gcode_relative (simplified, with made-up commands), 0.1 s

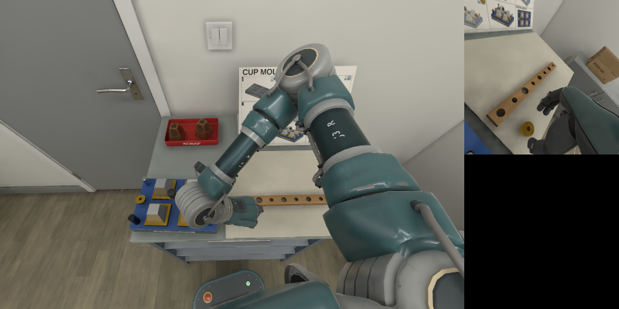R 290 -96 76, 0 1 -100, -3 -100 -1, 49, tips 15 15 124, 23 79 126, 7 79 125, -10 40 66, -21 40 59. Base. Head -16 55. Camera 123 -22 649, 55 -16 -82, -27 -96 0

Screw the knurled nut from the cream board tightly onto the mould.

G91 G1 X0.3 Y0.3 Z-1.3 A0.0 B0.0 C0.0 S48.2
